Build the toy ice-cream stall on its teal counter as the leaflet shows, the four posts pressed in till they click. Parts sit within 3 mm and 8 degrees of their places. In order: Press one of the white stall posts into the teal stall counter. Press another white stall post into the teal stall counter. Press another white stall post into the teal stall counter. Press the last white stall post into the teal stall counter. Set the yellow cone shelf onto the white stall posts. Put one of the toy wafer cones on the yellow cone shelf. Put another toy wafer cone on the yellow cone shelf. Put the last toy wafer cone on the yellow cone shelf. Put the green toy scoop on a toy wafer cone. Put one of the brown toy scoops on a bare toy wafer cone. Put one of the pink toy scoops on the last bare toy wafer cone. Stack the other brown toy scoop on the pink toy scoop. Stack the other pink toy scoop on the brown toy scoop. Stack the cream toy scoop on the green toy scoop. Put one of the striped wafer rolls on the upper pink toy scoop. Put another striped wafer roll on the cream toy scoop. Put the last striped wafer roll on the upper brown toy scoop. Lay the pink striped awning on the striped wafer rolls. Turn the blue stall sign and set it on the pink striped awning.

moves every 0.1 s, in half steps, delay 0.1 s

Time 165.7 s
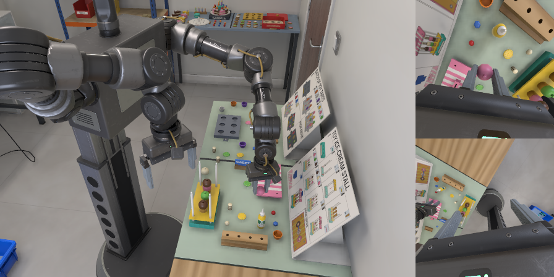C539 R476650400500600500418500442110e427557368 L545730461500600499402500482032e542628514

L470394499e508422508
L474408501500504502500e504432510
L480428500e502448508
L488456500
hold
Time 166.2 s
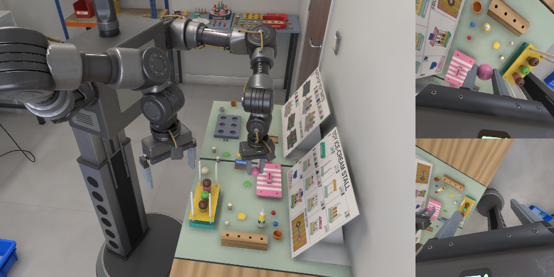C539 R476650400500600500418500442110e427557368 L539706461500600499401500485032e544611516

hold
L500500500
hold
B499500498
B491500489
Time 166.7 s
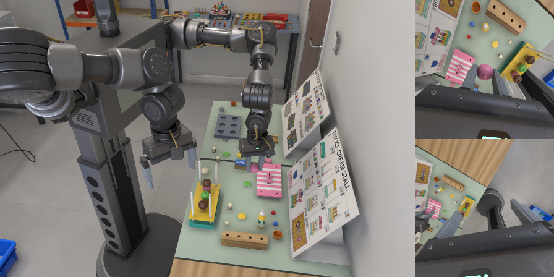C539 R476650399500600500418500442110e427558368 L538704461500600500401500485032e544609516

B476501473
R492498500 L494498498 B460502454
B449503442
R474494504 B445503438
B449503443
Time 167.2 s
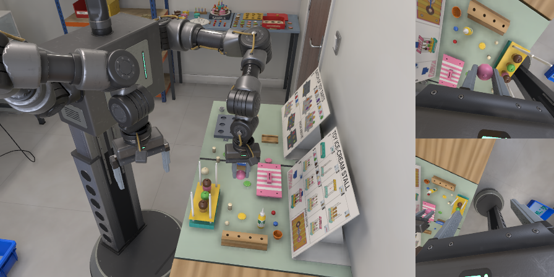C539 R453651399499600500412499452110e398557375 L522705453499600500400499497032e532609508

B458502453
B474501472
R527508493
R524508491 L519510495
hold
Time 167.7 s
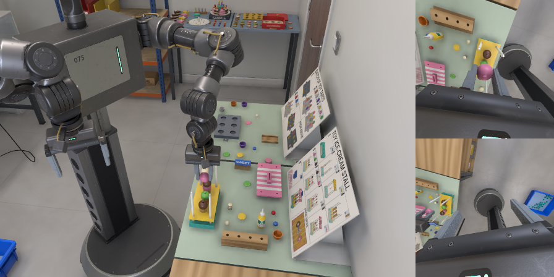C539 R419649406501600500406501465110e365558387 L495703449501600499401501511032e516609500

hold
hold
hold
hold
R508502498
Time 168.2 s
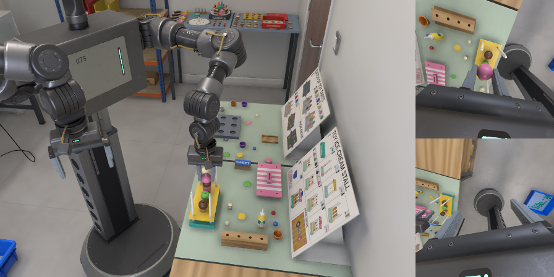C539 R421650405500600500406500465110e366558387 L496703449500600500401500511032e517609501

hold
hold
hold
L485508506500502500500
L479522506500506500500
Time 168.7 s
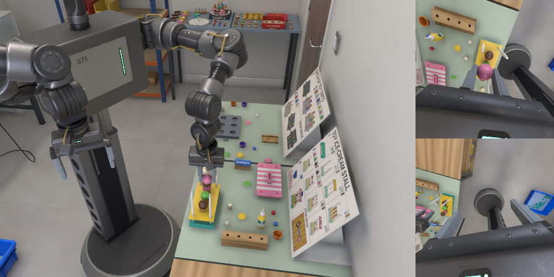C539 R422650405500600500406500465110e366558387 L497704449500600500401500511032e517609501

L477546507500506500500
L483562505500506500500
L487576506
L494576502
L498564501
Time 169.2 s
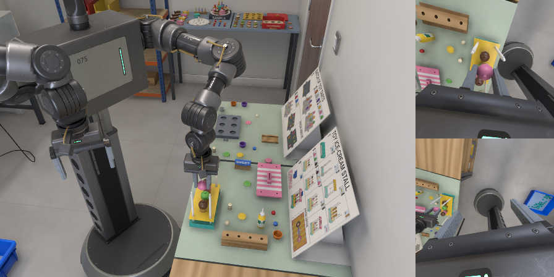C539 R422650405500600500406500465110e366558387 L493715450500600500401500515032e516618499

L500546500
L500524500
hold
hold
hold
